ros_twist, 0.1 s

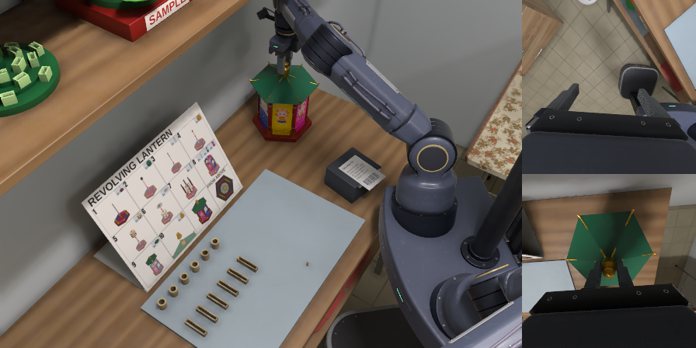R 323 -663 233, 1 0 -100, -67 -74 0, 26. L 373 427 374, 0 0 -100, 0 -100 0, 110. Base. Camera 603 616 1257, -11 -64 -76, -99 15 1

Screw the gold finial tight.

right_twist: {linear: {x: 0.000, y: 0.000, z: 0.000}, angular: {x: -0.01, y: 0.00, z: -2.01}}
right_gripper: {position: 0.018}
left_twist: {linear: {x: 0.000, y: 0.000, z: 0.000}, angular: {x: 0.00, y: 0.00, z: 0.00}}
left_gripper: {position: 0.110}
cmd_vel: {linear: {x: 0.000, y: 0.000}, angular: {z: 0.00}}
